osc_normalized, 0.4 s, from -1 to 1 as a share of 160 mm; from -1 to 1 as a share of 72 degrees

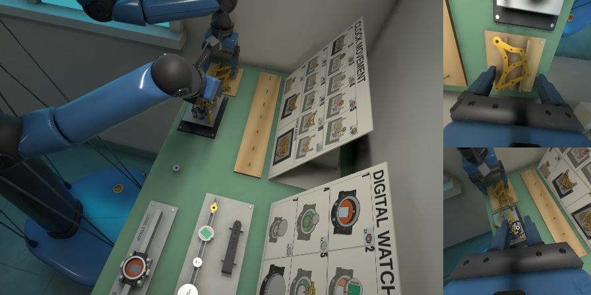R 513 32 1019, 37 62 -69, 86 -51 1, 32. L 551 253 911, 0 -1 -100, -93 36 -1, 86. Base. Camera 478 -520 1520, 8 58 -81, 100 -6 5

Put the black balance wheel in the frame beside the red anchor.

[-0.281, 0.220, -0.135, 0.000, 0.000, 0.000, 1.00, 0.000, 0.000, 0.000, 0.000, 0.000, 0.000, -0.83, 0.000, 0.000, 0.000]
